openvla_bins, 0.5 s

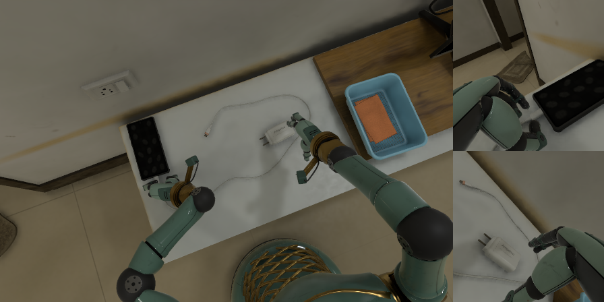R 182 -28 843, 1 22 98, -36 -91 21, 81, tips 13 -10 103, 18 89 104, 3 90 105. L -170 76 892, -12 -24 96, 96 -26 5, 12, tips 15 -22 90, 14 -57 91, 5 -36 62. Camera 917, -1 -22 -98

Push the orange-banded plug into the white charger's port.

128 128 128 128 128 128 255 128 128 128 128 128 128 128 128 128 170 85 130 119 141 193 38 128 128 128 128 128 128 128 128 128
